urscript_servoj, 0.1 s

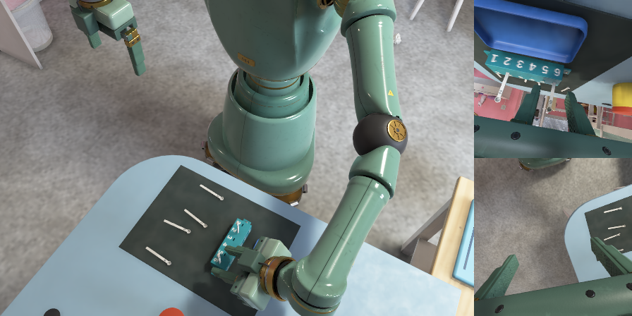R joints 135 16 -98 85 -99 113 -149, 518 -44 271, 0 0 -100, 0 100 0, 110. L joints 79 41 -55 43 148 -103 -58, 653 315 52, 10 -77 -63, 99 13 0, 38. Torso joints 193. Camera 822 470 771, -43 -33 -84, -61 80 0
servoj([2.3492, 0.2799, -1.7179, 1.4921, -1.7311, 1.9723, -2.6027]) # right
rq_move(0) # right
servoj([1.3820, 0.7213, -0.9609, 0.7493, 2.5785, -1.7898, -1.0187]) # left
rq_move(168) # left
set_torso([0.193])

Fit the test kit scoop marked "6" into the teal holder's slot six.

servoj([1.4204, 0.7537, -0.9831, 0.8030, 2.5478, -1.8082, -0.9517]) # left
rq_move(161) # left
